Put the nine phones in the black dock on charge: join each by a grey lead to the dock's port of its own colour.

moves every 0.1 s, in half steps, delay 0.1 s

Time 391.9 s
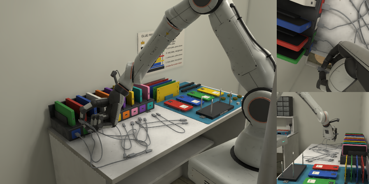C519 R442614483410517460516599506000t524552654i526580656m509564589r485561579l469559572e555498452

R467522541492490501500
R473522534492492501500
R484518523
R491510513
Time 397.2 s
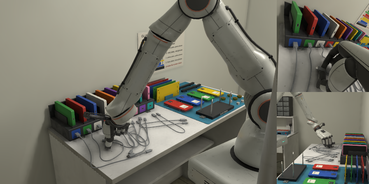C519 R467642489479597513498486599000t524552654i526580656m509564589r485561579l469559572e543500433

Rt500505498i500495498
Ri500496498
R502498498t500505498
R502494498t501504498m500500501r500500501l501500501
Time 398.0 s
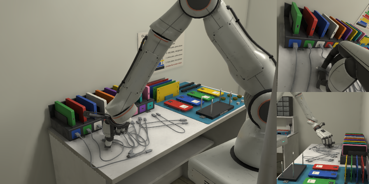C519 R467641488479597513498486599000t524552654i526581657m509564590r486561581l469559573e544499433

R502490500m500500502r500499501l501500501
Ri500497498
Rr500500501l501499501
Rm500500501r500500501
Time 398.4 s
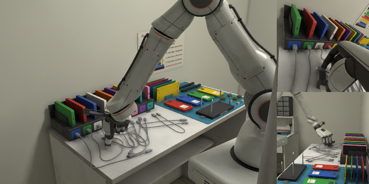C519 R467639488479597513498486599000t524552655i526581657m509563593r486560582l469559574e545499432

hold
R502496500t501504498i501495498l500500501
R502490500t501507497i501493497m500500499r500500499l500501500
R502484500m500500498r500501498l500501499
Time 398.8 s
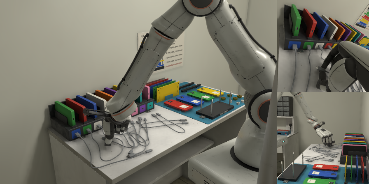C519 R467639489479597513498486599000t524552655i526581657m509563593r486559583l469558575e545498432

R504482500492506501500m500501497r500501497l500501498
R502480500484512503500l500501498
R498476500476516504500m500501498r499501498
R498474498471516506500
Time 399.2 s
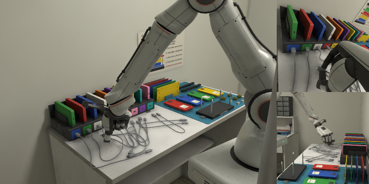C519 R467635488478597507504494600000t524552655i526580657m509564590r486560581l469559573e548497432

R494470496469518508500
R492472495471518508500
R490474495471516510500
R490474495471516512500
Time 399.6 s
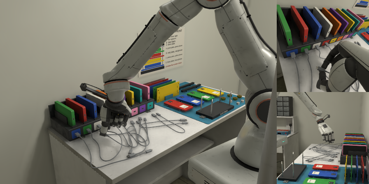C519 R465629486472595489518516597000t524552655i526580657m509564589r485561580l469559573e553494434

R489474493471516512500
R489476493471516512500
R487478493471516514500
R489480493471516514500
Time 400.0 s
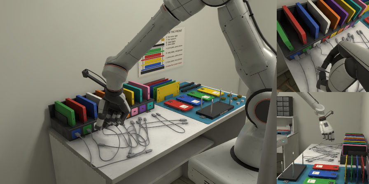C519 R461624484461588474527538588000t524552655i526580657m509564589r485561580l469559573e556493436

R487480493471518514500
R487482491471518514500
R487484493471516514500
R489486493473516514500
